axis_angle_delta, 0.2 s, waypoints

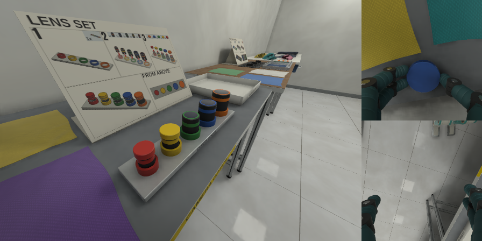R 412 -296 255, 1 0 -100, 0 100 0, 126, tips 0 -75 146, 12 74 147, -12 74 147. L 203 722 17, 1 -1 -100, -81 59 -1, 46, tips 0 36 145, 12 -28 147, -12 -28 147. Base. Head 20 32. Camera 189 30 209, 80 29 -53, 34 -94 0

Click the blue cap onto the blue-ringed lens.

right position: 0.0 0.0 0.0
left position: -0.1 0.0 -0.2; rotation: -0.24 0.94 0.24 0.2; gripper: 3.2; thumb: 0.0 -0.8 -0.1; index: 0.0 0.7 -0.1; middle: 0.0 0.9 -0.2
base: 0.0 0.0 0.0
head: -0.1 0.0
